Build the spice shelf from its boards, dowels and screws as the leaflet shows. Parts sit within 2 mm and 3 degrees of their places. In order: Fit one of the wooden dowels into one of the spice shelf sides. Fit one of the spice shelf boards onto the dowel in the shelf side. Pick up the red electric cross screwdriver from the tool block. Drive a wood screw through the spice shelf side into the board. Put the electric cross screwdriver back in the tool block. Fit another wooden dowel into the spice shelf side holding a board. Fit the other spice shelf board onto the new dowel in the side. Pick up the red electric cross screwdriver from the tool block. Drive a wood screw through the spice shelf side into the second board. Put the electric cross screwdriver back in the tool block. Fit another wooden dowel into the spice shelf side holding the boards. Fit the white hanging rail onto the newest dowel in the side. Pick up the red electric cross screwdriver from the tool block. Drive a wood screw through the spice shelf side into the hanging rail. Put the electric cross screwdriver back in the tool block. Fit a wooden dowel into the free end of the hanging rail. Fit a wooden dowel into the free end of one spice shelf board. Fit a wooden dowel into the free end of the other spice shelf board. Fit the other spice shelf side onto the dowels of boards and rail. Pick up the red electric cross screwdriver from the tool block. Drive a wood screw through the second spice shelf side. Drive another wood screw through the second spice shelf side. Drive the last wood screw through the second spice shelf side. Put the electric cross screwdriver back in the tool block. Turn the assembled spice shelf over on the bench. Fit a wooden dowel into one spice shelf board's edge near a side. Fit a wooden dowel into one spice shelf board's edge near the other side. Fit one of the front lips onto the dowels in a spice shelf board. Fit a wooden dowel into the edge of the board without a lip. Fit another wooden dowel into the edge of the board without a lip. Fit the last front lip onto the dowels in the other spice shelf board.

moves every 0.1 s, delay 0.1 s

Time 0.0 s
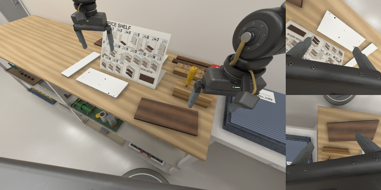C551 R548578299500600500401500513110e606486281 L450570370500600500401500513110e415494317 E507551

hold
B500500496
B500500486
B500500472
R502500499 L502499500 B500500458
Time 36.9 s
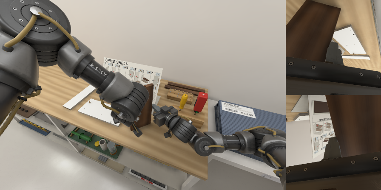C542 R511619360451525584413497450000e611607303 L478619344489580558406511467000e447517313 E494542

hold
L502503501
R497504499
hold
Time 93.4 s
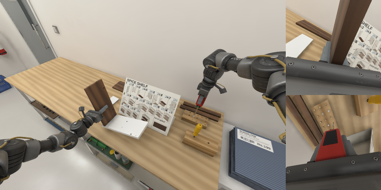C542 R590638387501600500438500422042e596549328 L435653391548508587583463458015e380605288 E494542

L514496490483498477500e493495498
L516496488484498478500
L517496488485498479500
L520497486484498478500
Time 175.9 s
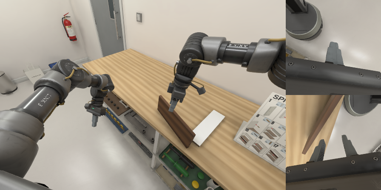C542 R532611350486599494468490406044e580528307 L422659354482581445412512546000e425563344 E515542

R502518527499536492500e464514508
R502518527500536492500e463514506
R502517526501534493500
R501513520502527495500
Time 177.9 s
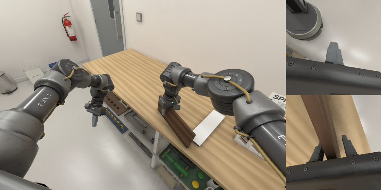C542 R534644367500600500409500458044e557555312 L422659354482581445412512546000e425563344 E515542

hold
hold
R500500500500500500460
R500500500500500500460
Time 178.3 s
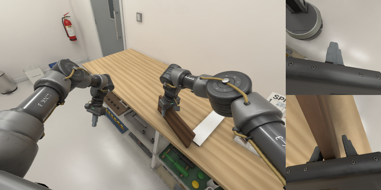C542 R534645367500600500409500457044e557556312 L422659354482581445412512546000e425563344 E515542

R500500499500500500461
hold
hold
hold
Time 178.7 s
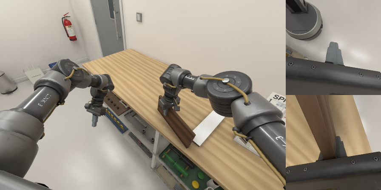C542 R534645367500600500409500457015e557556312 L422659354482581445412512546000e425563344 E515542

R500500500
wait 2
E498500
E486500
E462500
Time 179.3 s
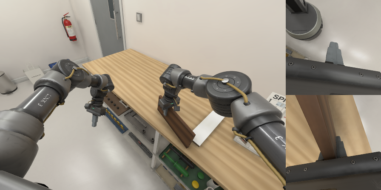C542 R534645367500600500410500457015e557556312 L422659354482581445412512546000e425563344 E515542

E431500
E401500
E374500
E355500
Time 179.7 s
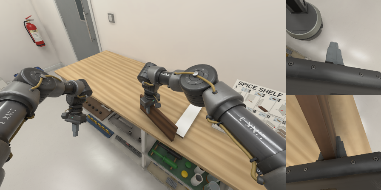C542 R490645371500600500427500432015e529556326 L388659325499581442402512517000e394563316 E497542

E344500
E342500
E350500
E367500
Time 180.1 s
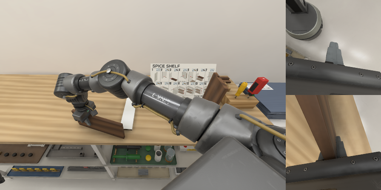C542 R413645343499600500477500403015e470556327 L353659249532581451409512461000e363563245 E463542

E391500
E422500
hold
hold
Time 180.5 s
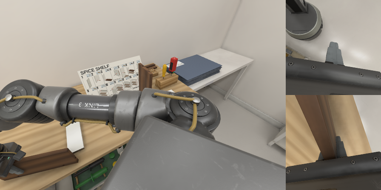C542 R367645287499600500528500404015e425556301 L362659175552581473440512421000e372563176 E434542

hold
hold
hold
hold
hold
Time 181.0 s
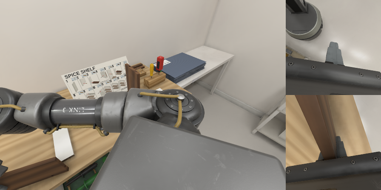C542 R363645277499600500534500406015e420556296 L366659165553581477446512417000e376563167 E430542

R501497501 L499493505503501503500
R502493501 L497484511507502507500
R504484500 L493469520512503513500
R510477500500500499500 L491458528516505519500
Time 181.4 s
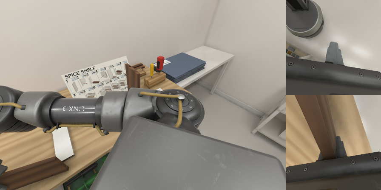C542 R364644278499600500534500406015e421555296 L366655168548586481443513419000e377558162 E430542

R522470501e504471528 L490449534519506523500
R536469503e508468542 L490446536520507524500
R544472504500499499500e512467545 L489447535518507523500
R551479504e514472540 L489450534516507523500e519474465
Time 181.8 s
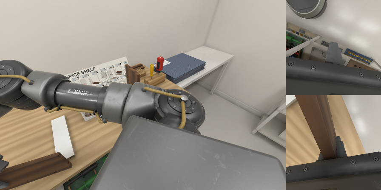C542 R373634278499600500534500406015e422545308 L361636182517599502432513428000e382541140 E430542

R555485504500500498500e514478538 L489449533515507523500e518478472
R558491504e514488535 L490451531515507523500e517482475
R557497504e513496532 L492460525512505519500
R552501503e510500524 L494472517508503513500
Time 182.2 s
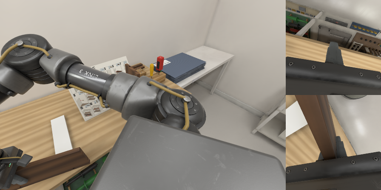C542 R398628280499600500534500406015e429536328 L356613196484596523422502437000e391530126 E430542

R540505502e506502514 L497487509504502506500
R527505502
R514503501 L499501500500500500500
hold
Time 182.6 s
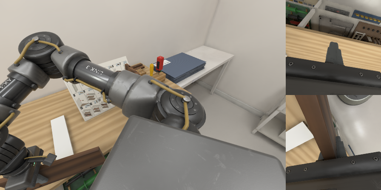C542 R410630281500600500534500406015e431537333 L355610198479594527421500438000e392529124 E430542

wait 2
R501499500
B500500499
B503500490
B509500475
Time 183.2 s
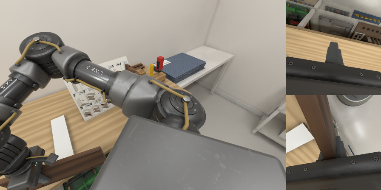C542 R410630281500600500534500406015e432537334 L355610198479594527421500438000e390529125 E430542

R500499502 L500500502 B515499458
L498501505 B519499444
R499501505 B521499437
R501500503500500499500 B522499436
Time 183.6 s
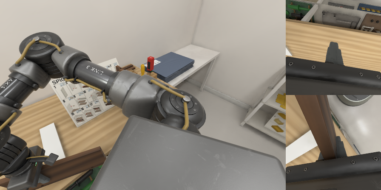C542 R410630281500600500534500406015e433537336 L355611198479594527421500438000e388529128 E430542

B521499440
B517499449
R501498498 B512499464
B506500482
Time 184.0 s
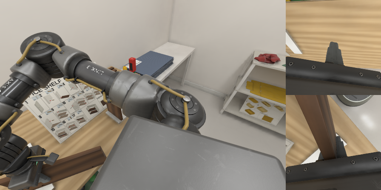C542 R411630281501600500534499406015e432538333 L355610198479594526421500438000e392529124 E430542

L502499497 B502500494
R502497496 L502498495 B500500492
B500500482
R500499501 L500500502 B500500472
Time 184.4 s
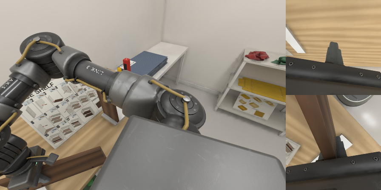C542 R410630281500600500534500406015e431538333 L355610198479594527421500438000e391529125 E430542

B500500464
R500500504 B500500455
L501499501 B500500448
R502498500 B500500442
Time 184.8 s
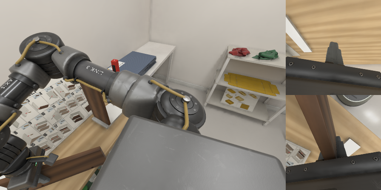C542 R410630281501600500534500406015e434538334 L355610198479594527421500438000e390529127 E430542

B500500435
B500500430
L500500502 B500500425
B500500423
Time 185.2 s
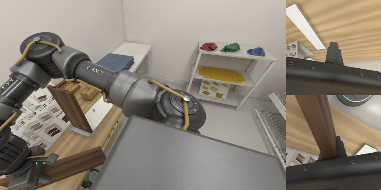C542 R410630281500600500534500406015e431538333 L355610198479594527421500438000e391529125 E430542

B500500420
R502498500 B500500419
L501499500 B500500419
B500500419
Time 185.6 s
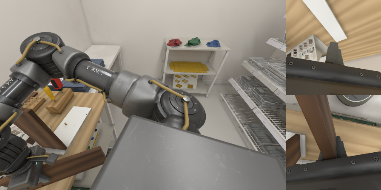C542 R411630281500600500534500406015e431538333 L355610198479594527421500438000e391529125 E430542

B500500420
B500500423
B500500427
B500500431
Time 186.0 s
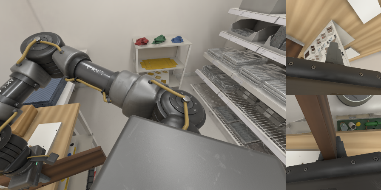C542 R411630281500600500534499406015e432538333 L355610198479594526421500438000e391529125 E430542

B500500436
L501499499 B500500444
B500500450
R500498499 B500500457
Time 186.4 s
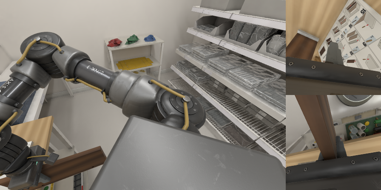C542 R411630281500600500534500406015e431538333 L355610198479594526421500438000e391529125 E430542

B500500465
L500500498 B500500474
B500500483
R500499498 L501500497 B500500492
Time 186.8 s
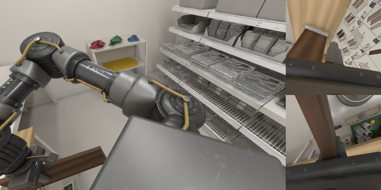C542 R410630281500600500534499406015e432537333 L355610198479594526421500438000e391529125 E430542

L501500498
hold
hold
hold
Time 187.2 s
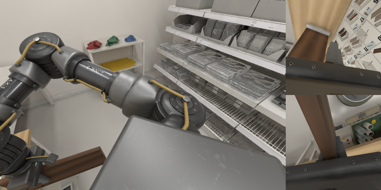C542 R410630281500600500534500406015e431538333 L355610198479594527421500438000e392529124 E430542

hold
E508500
E530500
E560500
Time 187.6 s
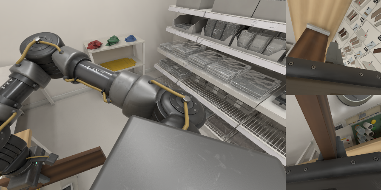C542 R411630281500600500534500406015e432538333 L355610199479594527421500439000e391529125 E430542

E592500
E620500
E641500
E655500
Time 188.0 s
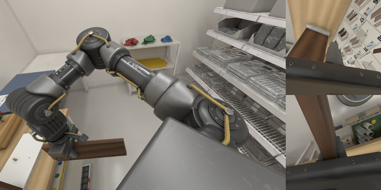C542 R439630312500600500493500400015e479538351 L355610258491594533403500475000e358529176 E454542

E658500
E651500
E635500
E611500
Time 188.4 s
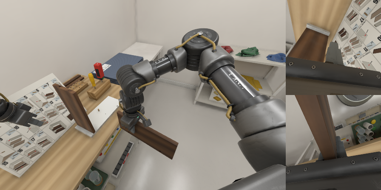C542 R503630330500600500433500426015e559538336 L404610341514594531409500541000e356529275 E492542

E580500
hold
hold
hold
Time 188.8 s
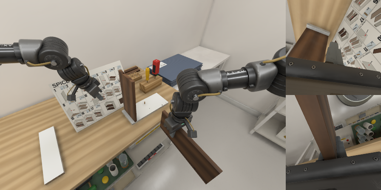C542 R535630323500600500412500452015e590538310 L445610365523594525427500568000e378529318 E511542

hold
hold
hold
hold
R499497502502495501500
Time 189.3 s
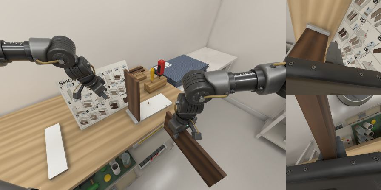C542 R538630322500600500411500454015e592538308 L448610366524594524428500570000e380529320 E512542

R498495505504489503500
R497491510508481505500
R496489514512475506500
R495487517516471506500
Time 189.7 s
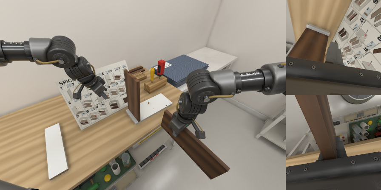C542 R537628325494599508422500437015e595537307 L448610366524594524429500570000e380529320 E512542

R494487518518469505500
R493487521520467503500e523501490
R493489523522467501500e522503490
R493490524523469499500e518507492
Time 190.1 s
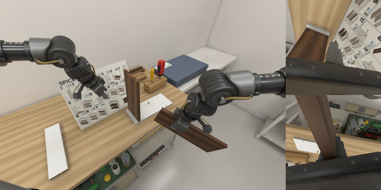C542 R534624334479594528457517411015e604537303 L448610366524594524429500570000e380529320 E512542

R494491524524471497500e518510492
R494491524525473495500e516513493
R494492524525474494500e514516494
R493493525526476492500e513518494
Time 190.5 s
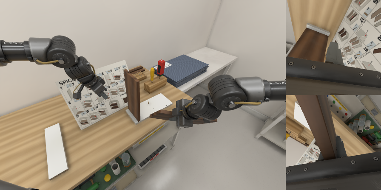C542 R531620343467582547496549413015e611541300 L448610366524594524428500570000e380529320 E512542

R493494526528477490500e512521494
R493495526529479488500e510524495 Le500500500
R494496527529481487500e508526496
R493497526528482486500e506527497
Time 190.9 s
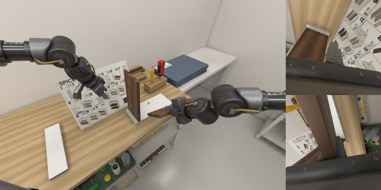C542 R528618356459563566534578447015e616552298 L448610366524594524429500570000e380529320 E512542

R493497526528483485500e503526497
R492498527529485484500e500528499
R492499527529486483500e496526501
R492500527529487482500e489525505
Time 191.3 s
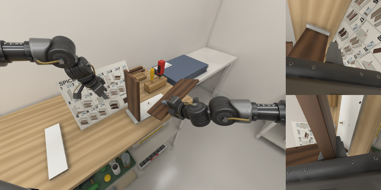C542 R525618366455545577560579489015e616563297 L448610366524594524428500570000e380529320 E512542

R491499528529488482500e484522508
R489501529530489481500e479524510
R487502530530490479500e474523512
R486503530530492479500e468522514
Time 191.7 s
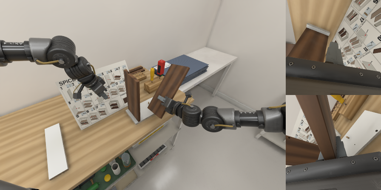C542 R522619377451527583576560525015e612569300 L448610366524594524428500570000e380529320 E512542

R484504530530492479500e468525511
R481506529529493480500e466530508
R480507527527494481500e462530508
R482505520520496485500e469525505
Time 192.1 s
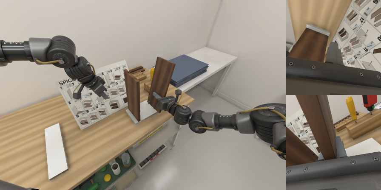C542 R515621389448508585584520550015e599578304 L448610366524594524428500570000e380529320 E512542

R486502513513497490500e480520501
hold
R497499501503499499500
R500498499501500500500
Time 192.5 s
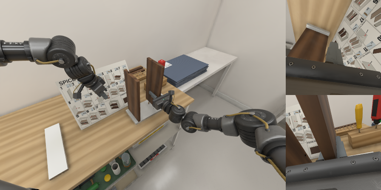C542 R511622394445501584584500555015e590586305 L448610366524594524428500570000e380529320 E512542

hold
hold
R499500501501500501500
R497501501
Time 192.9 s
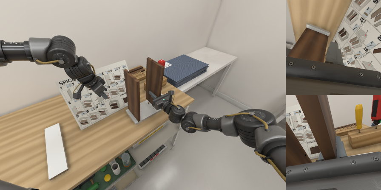C542 R511622394445501584584500555015e590586305 L448610366524594524428500570000e380529320 E512542

R496503501
R495503500500499500500
R496505500
R498505500
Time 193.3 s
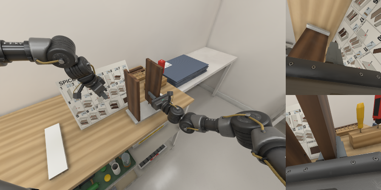C542 R509624395444500583583500556015e588589305 L448610366524594524428500570000e380529320 E512542

R500506500
R501506500
R501506499
R500507500
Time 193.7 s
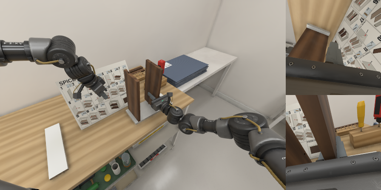C542 R509625395444499583583501556015e587590305 L448610366524594525428500570000e380529321 E512542

hold
hold
R500505501
R500503501
R500499500
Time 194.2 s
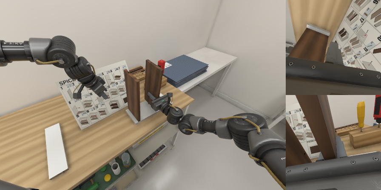C542 R509625395444499583583500556015e587590305 L448610366524594524428500570000e380529321 E512542

R500495500
R501492500
R501491500
hold
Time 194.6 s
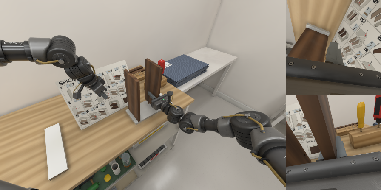C542 R509623395444500583583500556015e588588305 L448610366524594524428500570000e380529320 E512542

hold
hold
hold
R500500499
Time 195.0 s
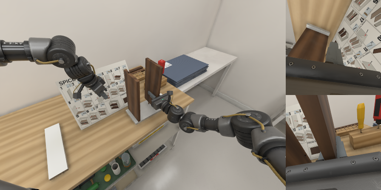C542 R509623395444500583583500556015e588588305 L448610366524594524428500570000e380529320 E512542

hold
R500501499500499500500
R500503499
R500505499
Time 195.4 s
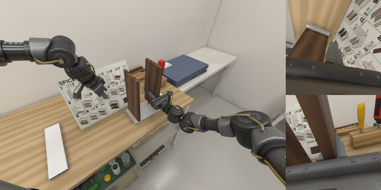C542 R509624395444500583583500556015e588588305 L448610366524594524428500570000e380529320 E512542

R500507499
R500506500
R500505500
hold
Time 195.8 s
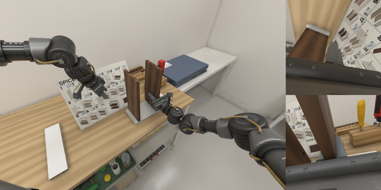C542 R509626395444500583583500556015e587590304 L448610366524594524428500570000e380529320 E512542

hold
hold
L502490501
L504478502
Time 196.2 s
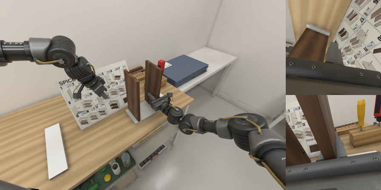C542 R509627395444500583583500556015e587591304 L448610366524594524428500570000e380529321 E512542

L510461505
R500502499500500500500 L516450508500499500500
L524443513e527464502
L531445517e536464505
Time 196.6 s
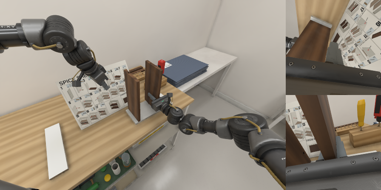C542 R509627395444500583583500556015e587591304 L454591370524594525428500569000e386518320 E512542

L540451521e546467509
L547458524500499500500
L552468527
R499502500 L556475530500499500500
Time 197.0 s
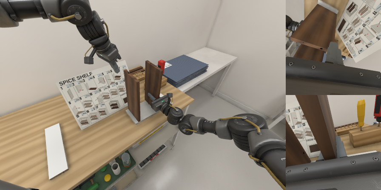C542 R509627395444500583583500556015e587591304 L472573379523594525427500569000e407507325 E512542

L558485531
L559492532
L557502531501499500500
L553508528
